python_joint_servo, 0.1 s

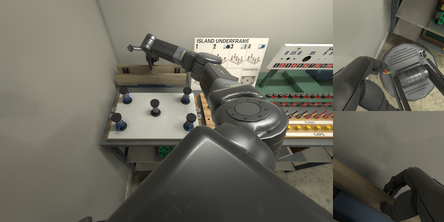R joints 65 48 -61 60 40 -67 59, 612 -503 914, 0 0 -100, 71 -71 0, 11, tips 15 32 124, 24 58 125, 6 58 125, -10 42 56, -22 41 51. L joints -35 10 -4 140 22 -102 28, 102 145 789, -61 -35 -71, -75 -2 66, 96, tips 15 12 123, 21 -106 124, 4 -106 125, -13 -107 122, -28 -104 102. Torso joints 336. Base. Head -46 54. Camera 48 -55 1417, 40 -42 -82, -72 -69 1
right.servo_j([1.130, 0.845, -1.069, 1.043, 0.696, -1.174, 1.031])
right.gripper.move(0.011)
right.move_thumb(0.015, 0.032, 0.124)
right.move_index(0.024, 0.058, 0.125)
right.move_middle(0.006, 0.058, 0.125)
right.move_ring(-0.010, 0.042, 0.056)
right.move_little(-0.022, 0.041, 0.051)
left.servo_j([-0.605, 0.179, -0.070, 2.437, 0.388, -1.775, 0.495])
left.gripper.move(0.096)
left.move_thumb(0.015, 0.012, 0.123)
left.move_index(0.021, -0.106, 0.124)
left.move_middle(0.004, -0.106, 0.125)
left.move_ring(-0.013, -0.107, 0.122)
left.move_little(-0.028, -0.104, 0.102)
torso.move(0.336)
base.move(0.000, 0.000, 0.000)
head.move(-0.803, 0.942)

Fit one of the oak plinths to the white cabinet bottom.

right.servo_j([1.177, 0.859, -1.052, 1.080, 0.712, -1.241, 1.000])
right.gripper.move(0.000)
right.move_thumb(0.017, 0.053, 0.117)
right.move_index(0.022, 0.048, 0.121)
right.move_middle(0.005, 0.047, 0.120)
right.move_little(-0.021, 0.041, 0.051)
left.servo_j([-0.606, 0.180, -0.069, 2.437, 0.390, -1.774, 0.495])
head.move(-0.801, 0.939)
